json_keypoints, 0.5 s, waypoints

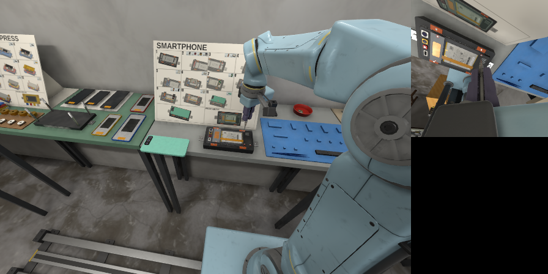R 446 116 100, 1 0 -100, 62 -79 1, 7. Base. Head 8 46. Camera 20 196 426, 69 10 -72, 14 -99 0
{"arm": {"points": [445.2, 116.5, 220.3, 437.6, 126.6, 100.2, 454.2, 105.3, 100.4]}, "base": [0.0, 0.0, 0.000], "head": [0.141, 0.802]}

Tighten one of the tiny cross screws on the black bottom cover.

{"arm": {"points": [445.5, 117.0, 214.5, 445.7, 126.2, 94.4, 448.2, 105.9, 94.6]}, "base": [0.0, -0.1, 0.000]}
